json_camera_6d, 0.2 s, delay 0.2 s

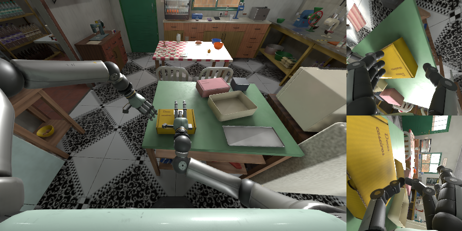R 39 -7 689, 0 -56 83, 0 -83 -56, 0, tips 0 -7 144, 23 77 145, 0 6 146, -23 78 145. L -154 -9 698, 42 64 64, -74 -17 66, 87, tips 0 53 145, 23 -52 147, 0 -52 147, -23 -52 147. Base. Head 0 49. Camera 661, 0 -66 -75
{"right": {"position": [0.039, -0.007, 0.689], "rotation": [-1.000, 0.000, -0.001, 0.001, -0.827, -0.563], "gripper": 0.000, "thumb": [0.000, -0.007, 0.144], "index": [0.023, 0.077, 0.145], "middle": [0.000, 0.006, 0.146], "ring": [-0.023, 0.078, 0.145]}, "left": {"position": [-0.154, -0.009, 0.698], "rotation": [-0.529, 0.748, -0.401, -0.735, -0.168, 0.656], "gripper": 0.087, "thumb": [0.000, 0.053, 0.145], "index": [0.023, -0.052, 0.147], "middle": [0.000, -0.052, 0.147], "ring": [-0.023, -0.052, 0.147]}, "base": [0.000, 0.000, 0.000], "head": [-0.002, 0.850]}

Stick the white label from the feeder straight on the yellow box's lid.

{"right": {"position": [0.038, 0.012, 0.698], "rotation": [-1.000, 0.001, 0.000, -0.001, -0.870, -0.492], "gripper": 0.000, "thumb": [0.000, 0.000, 0.140], "index": [0.023, 0.077, 0.145], "middle": [0.000, -0.008, 0.139], "ring": [-0.023, 0.078, 0.145]}, "left": {"position": [-0.139, -0.017, 0.701], "rotation": [-0.739, 0.615, -0.276, -0.605, -0.424, 0.674], "gripper": 0.093, "thumb": [0.000, 0.056, 0.145], "index": [0.023, -0.054, 0.147], "middle": [0.000, -0.054, 0.147], "ring": [-0.023, -0.053, 0.147]}, "base": [0.000, 0.000, 0.000], "head": [0.000, 0.849]}
